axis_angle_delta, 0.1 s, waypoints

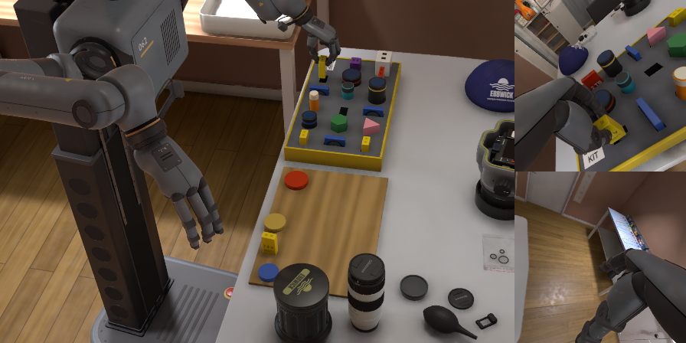R 420 -477 600, -1 0 -100, 87 -50 -1, 96, tips 17 -13 122, 29 106 123, 6 107 125, -18 107 121. L 302 611 118, 0 -1 -100, -99 -11 0, 14, tips 17 -31 123, 25 -62 124, 6 -61 124, -14 -43 57. Base. Camera 895 -1243 1517, -30 66 -69, 93 35 -7

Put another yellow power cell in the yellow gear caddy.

right position: 0.1 0.0 0.0; rotation: -0.17 -0.98 0.13 0.2
left position: 0.1 -0.2 -1.4; gripper: 0.0; thumb: 0.1 -1.4 -0.5; index: -0.1 0.6 -0.2; middle: 0.0 0.7 -0.3; ring: 0.0 0.1 0.1
base: 0.0 0.0 0.0
